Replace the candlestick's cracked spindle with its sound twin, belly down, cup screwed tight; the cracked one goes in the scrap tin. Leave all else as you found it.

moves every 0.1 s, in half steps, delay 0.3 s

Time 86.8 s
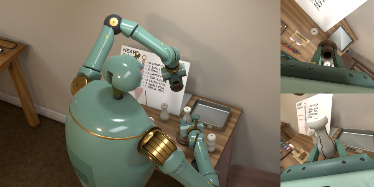C542 R534856598487529595599500514049e547843474 L520821622517597518598482504035e449737634

R521430509490504502500 L462454583517510488500e415536546
R540452519483508503500 L463456584518510490500e416538538
R560484530476510505500 L463454584518510490500
R574512535469514506500 L466454578517510488500e423542526
R580526535465516508500 L472464564514508488500e440542520
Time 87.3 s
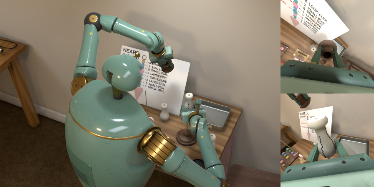C542 R539837600489535593599502510049e555837480 L511808645530590530595472490035e425743645

R578530534465516508500 L478476549510504493500
R573534531466516506500 L491484524506502497500
R564536528468514508500 L497492506
R553540529468516508500
R540546527466516506500
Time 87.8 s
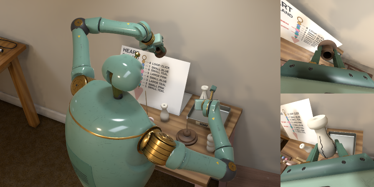C542 R559843610497561579599511495049e563827496 L504799660539584537592466481035e411750649

R527554523465516505500
R516558521466516506500
R505564518466516506500
R493566516469514506500
R487556510475512503500
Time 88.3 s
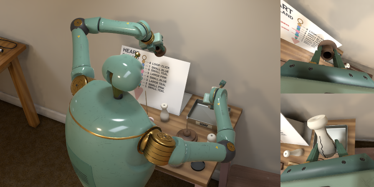C542 R569856617501583556596515477049e563819514 L504799660539584538592466481035e411750649

R486540506482508502500
R492522503490504502500
hold
R499500499
hold
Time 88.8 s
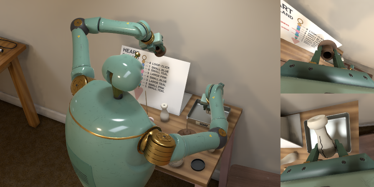C542 R567870620501593538593513465049e557817527 L504799660539584537592466481035e411750649

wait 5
L500498497
hold
L499498499
hold
R500502500 L499498499
R501524501494500503500
R501548501490500504500
R501554501490500504500
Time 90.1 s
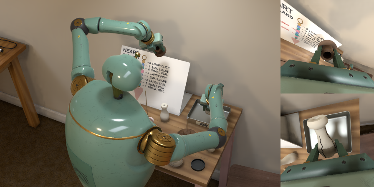C542 R567870619501593538593513465049e557818527 L504799660539584537592466481035e411750649

R503552503492500503500
R501540501
R500530500
R500524497
R500522500500502500521
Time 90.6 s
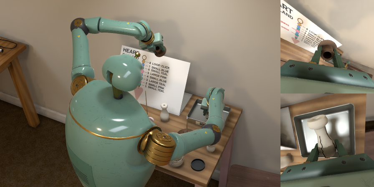C542 R567883620497595530592514464049e550819534 L504799660539584538592466481035e411750649

R500514500
R499504499500500500500
hold
hold
hold
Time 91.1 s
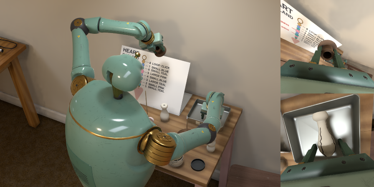C542 R567888620498595530592513464070e548820536 L504799660539584537592466481035e411750649

hold
hold
R500472500
R499442499
R499414499501498501500
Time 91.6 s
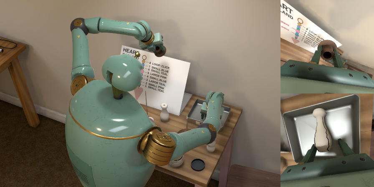C542 R567888620498595530592513464070e548820536 L504799660539584537592466481035e411750649

R490402499503496500500
R470408502504486499500e526476481
R451428502507476498500
R436456503510468498500
R431478503513466498500
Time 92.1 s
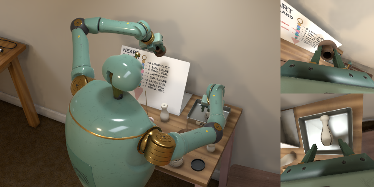C542 R566869620498595532593514466070e556814531 L504799660539584537592466481035e411750649

R428490503513466498500
R429490501513464498500
R429490501514464497500
R429490501514466497500
R428490503513466498500
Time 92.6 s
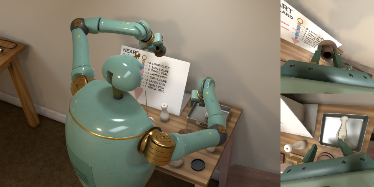C542 R549861621490591539599513496070e558816527 L504799660539584537592466481035e411750649

R431490503513466498500
R429492501514466497500
R429492501513466498500
R429490501513466498500
R431490500511468497500
